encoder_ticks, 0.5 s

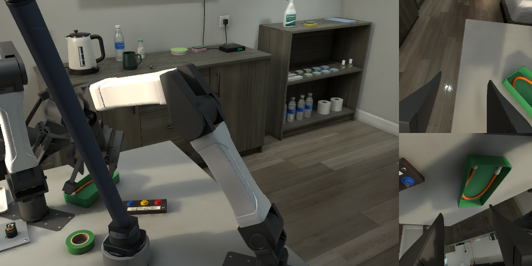R joints 84 33 71 57 121 64, 161 170 94, 54 23 -81, -29 95 8, 75. L joints -55 -3 138 52 33 74, 307 363 107, 65 -54 -54, -69 -72 -10, 75. Camera -524 -352 584, 86 30 -42, 33 -94 -1
3006,2423,2851,2697,3420,2771,75,1422,2019,3621,2637,2421,2891,75

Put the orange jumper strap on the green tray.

3014,2291,2987,2590,3431,2517,75,1422,2019,3621,2637,2421,2891,75
